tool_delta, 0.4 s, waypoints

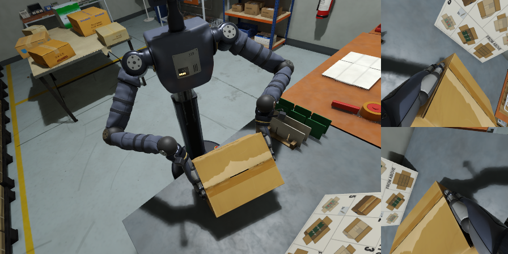R -12 685 391, 90 41 14, -27 77 -57, 30, tips 55 104 75, 26 143 97, 4 154 102, -17 145 97, -40 123 85. L 156 684 465, -72 42 -55, -60 -77 20, 30, tips 56 -104 74, 27 -144 96, 5 -153 101, -17 -145 97, -40 -123 85. Base. Camera 862, -11 71 70, 99 15 0

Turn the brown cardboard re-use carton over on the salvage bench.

R483506513500516471501t500500501i500499500m500500500r500499500l500500500 L487489507499514530499t501500501i500500500m499500500r499500500l500501500 B500500500
